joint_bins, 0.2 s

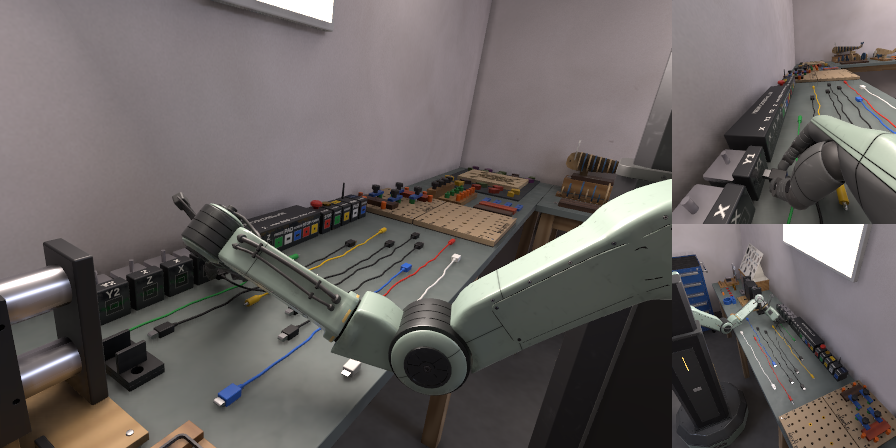R joints 71 39 74 -49 -91 117, 139 -733 40, -6 -64 -76, -100 9 0, 5, tips 21 39 149, 21 72 150, 8 54 76, -14 52 67. Torso joints 468. Base. Camera 631 -128 425, -78 -53 -33, -58 81 9

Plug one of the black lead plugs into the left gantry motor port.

128 131 123 128 130 129 0 128 128 128 128 128 128 128 128 128 128 128 128 128 128 128 128
